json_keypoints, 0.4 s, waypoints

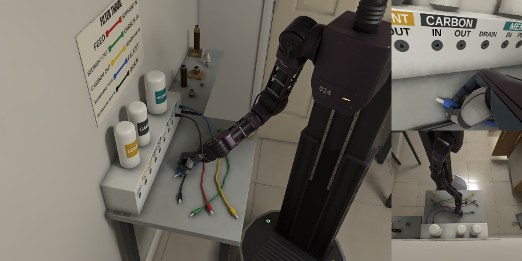R 346 -401 832, 54 -8 -84, -16 -99 -1, 3, tips 13 28 104, 13 49 105, 5 37 58, -8 34 51, -17 33 47. Base. Camera 984 239 1851, -56 -49 -67, -66 75 0
{"arm": {"points": [281.8, -391.8, 932.6, 348.0, -390.2, 831.8, 344.5, -412.4, 831.7], "thumb": [12.9, 27.8, 104.0], "index": [13.3, 49.2, 104.8], "middle": [5.4, 36.7, 57.6], "ring": [-8.0, 33.9, 51.4], "little": [-17.3, 32.9, 46.8]}, "base": [0.0, 0.0, 0.000]}

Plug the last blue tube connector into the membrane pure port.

{"arm": {"points": [277.2, -391.9, 961.9, 342.9, -394.9, 861.0, 338.7, -414.4, 860.9], "thumb": [15.4, 41.0, 99.0], "index": [15.2, 36.3, 99.9], "middle": [5.5, 36.7, 53.9], "ring": [-7.9, 33.8, 48.3], "little": [-17.6, 32.9, 43.7]}}
